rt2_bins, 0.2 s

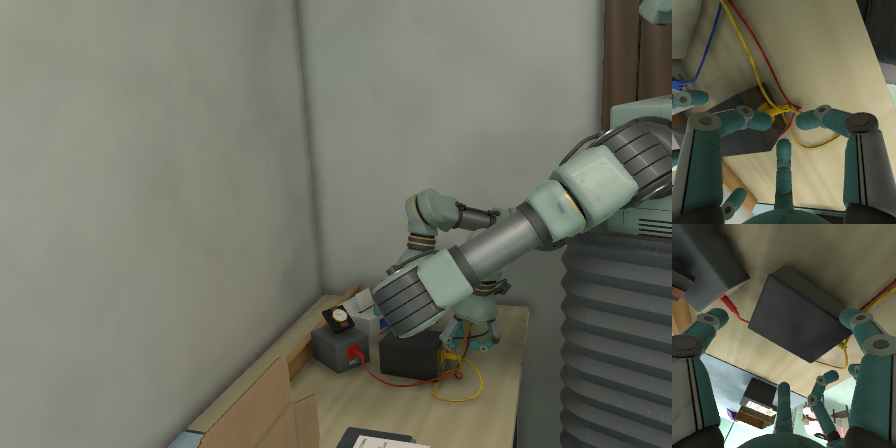R 491 196 120, 2 28 -96, -94 -33 -12, 133, tips 0 -75 146, 65 38 146, -64 37 147. L 380 164 80, 35 -8 -93, -87 -40 -29, 30, tips 0 23 133, 20 -12 132, -20 -12 132. Base. Camera -282 1076 625, 73 -65 -24, -68 -73 -8

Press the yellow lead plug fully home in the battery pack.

0 128 128 128 128 128 128 15 128 128 128 128 128 128 128 128 128 128 128 128 128 128 128 203 128 125 129 128 128 128 128 128 128 128 128 128
